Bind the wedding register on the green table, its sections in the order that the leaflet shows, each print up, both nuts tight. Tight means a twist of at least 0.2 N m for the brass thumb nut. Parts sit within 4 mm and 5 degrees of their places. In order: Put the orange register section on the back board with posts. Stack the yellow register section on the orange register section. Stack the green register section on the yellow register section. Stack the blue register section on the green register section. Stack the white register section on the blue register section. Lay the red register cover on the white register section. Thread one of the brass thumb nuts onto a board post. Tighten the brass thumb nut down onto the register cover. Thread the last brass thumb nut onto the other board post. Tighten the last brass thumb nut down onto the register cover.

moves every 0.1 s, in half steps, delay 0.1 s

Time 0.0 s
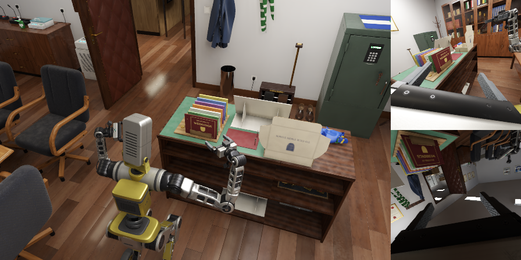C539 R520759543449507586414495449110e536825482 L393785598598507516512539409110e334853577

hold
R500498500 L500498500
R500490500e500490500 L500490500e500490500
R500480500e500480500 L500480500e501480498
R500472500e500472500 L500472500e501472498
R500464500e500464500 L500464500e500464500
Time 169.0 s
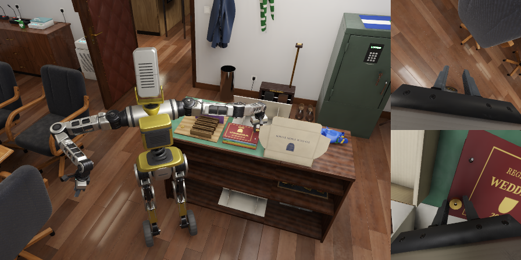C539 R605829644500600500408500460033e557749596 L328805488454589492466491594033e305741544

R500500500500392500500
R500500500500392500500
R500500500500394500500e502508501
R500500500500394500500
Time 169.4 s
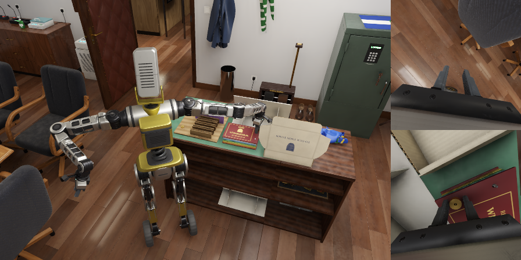C539 R605829644500600500467500406033e557750596 L328805488454589492466491594033e305741544

R500500500500392500500
R500500500500392500500e500506500
R500500500500410500467
R500500500498452499500
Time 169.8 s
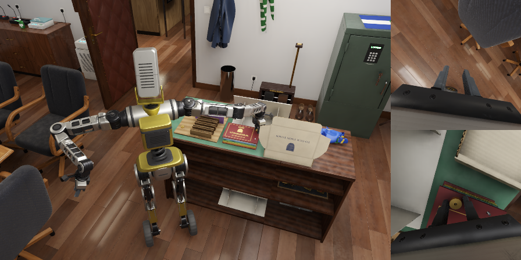C539 R605829644500600501545501411033e557751596 L328805488454589492466491594033e305742544

hold
hold
R500500500500518500500
R500500500500564500500
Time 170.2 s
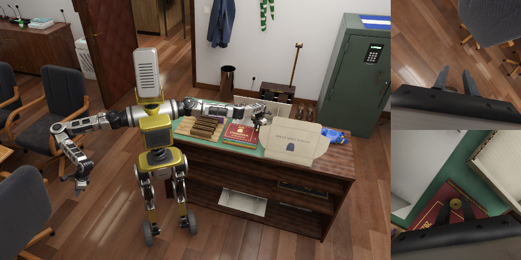C539 R605829644500600500552500415026e557751596 L328805488454589492466491594033e305742544

R500500500500602500500e502498504
R500500500500614500500
R500500500500616500500e500502500
R500500500500616500500
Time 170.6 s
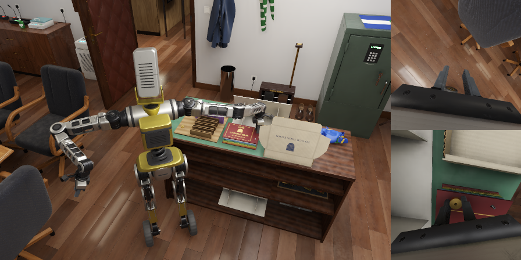C539 R605829644500600500483500401026e557750596 L328805488454589492466491594033e305741544

R500500500500616500500
R500500500500616500500e501498503
R500500500500616500500
R500500500500616500500
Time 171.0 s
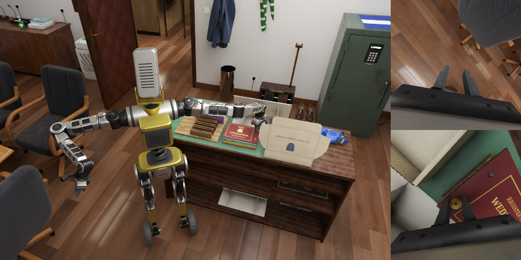C539 R605830644500600500413500451026e557749597 L328805488454589492466491594033e305741544

R500500500500614500500e498496499
R498500499500614500500
R498500499500616500500
R498500499500616500500e500498500
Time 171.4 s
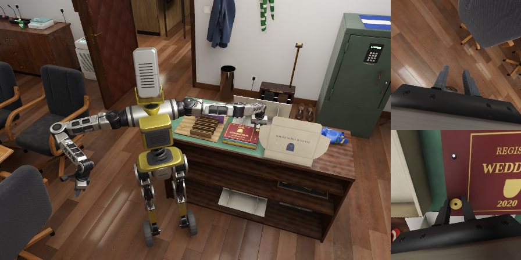C539 R605830644500600500407500536026e557748597 L328805488454589492466491594033e305741544

R498500499500616500500
R498500499500616500500
R498500499500616500500e499500497
R498500499500616500500
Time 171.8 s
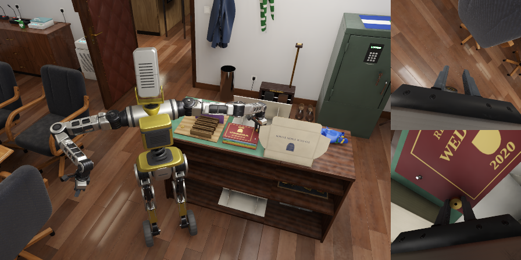C539 R605830644500600500480500598026e557748597 L328805488454589492466491594033e305741544

R498500499500616500500
R497500501500616500500
R497500501500616500500e500498500
R497500501500614500500
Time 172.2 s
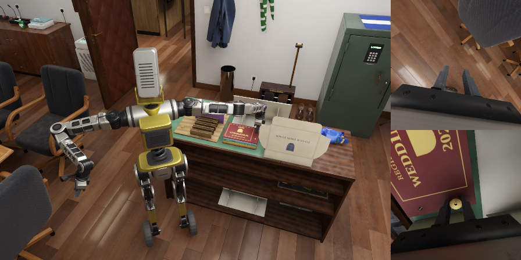C539 R605830644500600500563500577026e557746598 L328805488454589492466491594033e305741544

R499500502500614500500
R499500502500616500500e501496503
R499500502500616500500
R499500502500616500500
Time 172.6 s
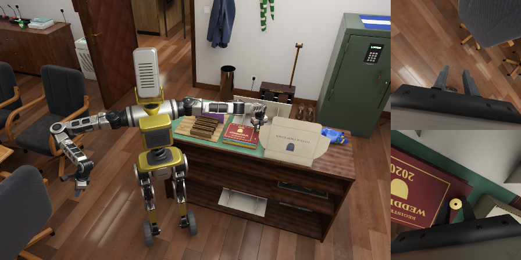C539 R605830644500600500600500501026e557745599 L328805488454589492466491594033e305742544

R499500502500598500500e501498503
R500500500500552500500
hold
R500500500500502500500
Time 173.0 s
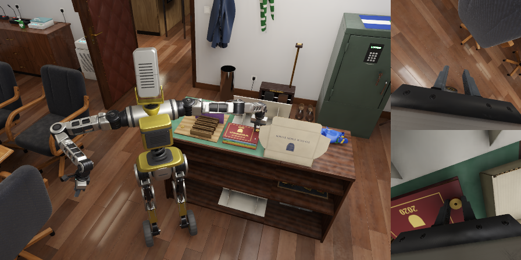C539 R605830644500600500590500457026e557745599 L328805488454589492466491594033e305741544

hold
hold
R500500500500500500510
R500500500500500500507
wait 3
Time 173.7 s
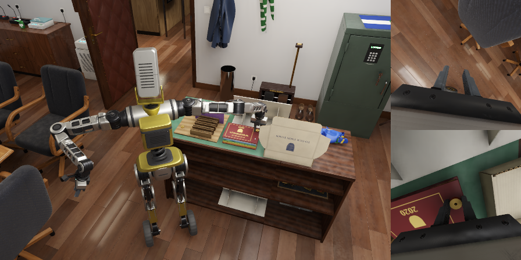C539 R605830644500600500590500457033e557745599 L328805488454589492466491594033e305741544

hold
R500500500500484500500
R500500500500442500500
R500500500500406500500
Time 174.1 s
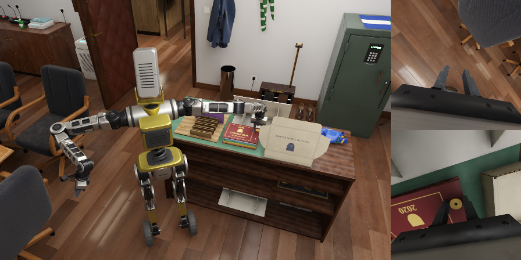C539 R605830644500600500597500476033e557745599 L328805488454589492466491594033e305741544

R500500500500394500500e499508494
R500500500500394500500
R500502500500394500500
R500502500500392500500
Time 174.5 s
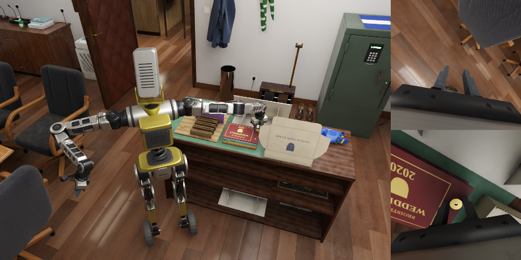C539 R605830644500600500578500562033e557746598 L328805488454589492466491594033e305741544

R499500502500392500500e501508498
R500500500500392500500
R500500500500392500500
R500500500500394500500e499510497
